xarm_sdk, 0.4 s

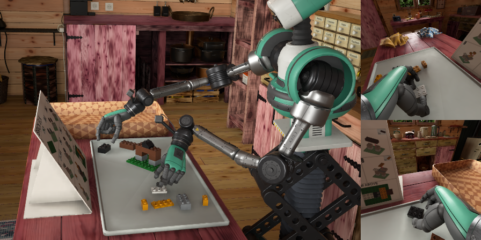R 697 -209 54, 23 55 -80, 92 -39 0, 29, tips 15 16 125, 15 77 126, 7 43 74, -10 40 66, -21 39 59. L 511 132 34, 52 4 -86, 9 -100 0, 26, tips 16 -18 107, 17 -75 108, 6 -43 75, -10 -40 67, -22 -39 60. Base. Camera 556 1507 711, -8 -95 -32, -100 7 4
right.set_servo_cartesian([697.5, -209.4, 53.7, -179.9, -36.7, 66.9])
right.set_gripper_position(257)
right.move_thumb(15.0, 16.0, 124.5)
right.move_index(15.1, 77.1, 125.8)
right.move_middle(6.7, 43.1, 74.0)
right.move_ring(-10.2, 40.4, 66.2)
right.move_little(-21.2, 39.3, 59.4)
left.set_servo_cartesian([511.2, 132.0, 33.6, 179.9, -31.2, 5.1])
left.set_gripper_position(233)
left.move_thumb(16.1, -18.1, 106.8)
left.move_index(16.6, -75.5, 107.9)
left.move_middle(6.2, -43.4, 74.6)
left.move_ring(-9.9, -40.1, 66.5)
left.move_little(-21.6, -39.0, 59.9)
base.move(0.0, 0.0, 0.0)

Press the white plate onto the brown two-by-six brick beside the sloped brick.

right.set_gripper_position(258)
right.move_thumb(15.3, 15.7, 124.5)
right.move_index(15.1, 77.2, 125.8)
right.move_middle(6.7, 43.3, 73.6)
right.move_ring(-10.4, 40.6, 65.3)
right.move_little(-20.8, 39.3, 59.6)
left.set_servo_cartesian([511.4, 135.4, 25.0, 179.5, -31.5, 4.9])
left.set_gripper_position(239)
left.move_thumb(16.3, -17.9, 107.4)
left.move_index(16.5, -75.3, 107.8)
left.move_middle(6.2, -43.4, 74.7)
left.move_ring(-10.0, -40.9, 65.9)
left.move_little(-21.0, -39.2, 59.5)
base.move(0.1, 0.0, 0.0)
